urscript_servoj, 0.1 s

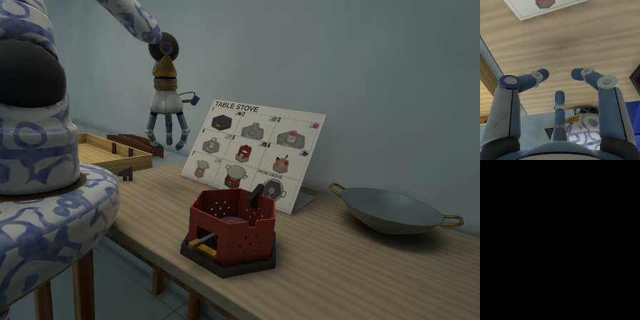R joints -62 33 -78 129 48 46 101, 423 -21 143, 12 -2 -99, -84 -53 -9, 41, tips 0 -29 147, 25 14 147, -25 14 146. Torso joints 534. Base. Camera -245 -469 312, 92 32 -24, 35 -93 10
servoj([-1.0867, 0.5759, -1.3579, 2.2582, 0.8343, 0.8017, 1.7713])
rq_move(181)
set_thumb([0.000, -0.029, 0.147])
set_index([0.025, 0.014, 0.147])
set_middle([-0.025, 0.014, 0.146])
set_torso([0.534])
set_base([0.000, 0.000, 0.0000])

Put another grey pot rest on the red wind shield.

servoj([-1.1465, 0.6250, -1.2905, 2.2137, 0.8627, 0.8440, 1.8435])
set_index([0.025, 0.015, 0.147])
